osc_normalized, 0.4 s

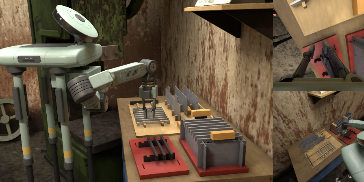R 519 -49 136, 0 -1 -100, 100 -3 1, 24. Base. Camera 775 -1408 630, -22 94 -26, 98 22 -3

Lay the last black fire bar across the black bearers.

[-0.141, 0.561, -0.058, -0.002, -0.005, -0.312, 0.60, 0.000, 0.000, 0.000]
